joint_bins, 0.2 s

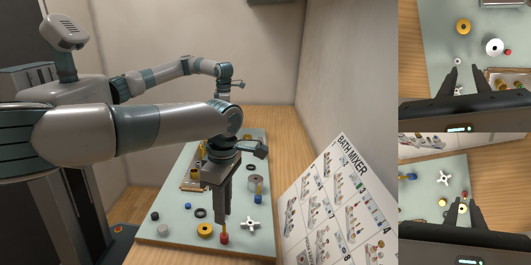R joints 114 39 -115 96 -72 80 -114, 635 -245 115, 0 0 -100, -26 -97 0, 26. L joints 103 62 -97 112 97 -91 62, 541 365 95, 0 -1 -100, 22 -98 1, 41. Torso joints 600. Base. Camera 713 -698 556, -25 87 -42, 97 25 -5

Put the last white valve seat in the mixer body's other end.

128 128 128 128 128 128 128 53 123 130 127 126 123 132 128 81 128 128 128 128
